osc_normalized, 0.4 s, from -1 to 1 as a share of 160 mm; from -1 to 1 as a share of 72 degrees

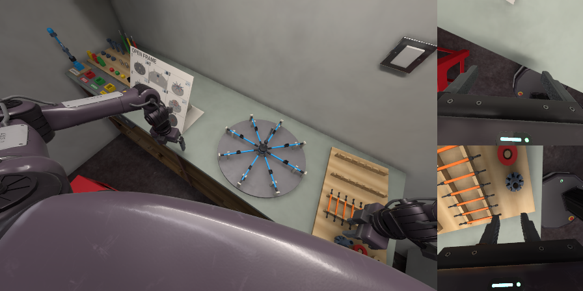R 269 -382 892, 0 1 -100, -92 40 0, 36. L 435 332 829, 0 0 -100, 0 -100 0, 110. Base. Camera 118 16 1486, 49 14 -86, 26 -96 0

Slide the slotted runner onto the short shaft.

[-0.178, -0.210, -0.228, 0.000, 0.003, 0.111, 0.34, 0.003, 0.001, -0.002, 0.000, 0.000, 0.000, -1.00, 0.000, 0.000, 0.000]
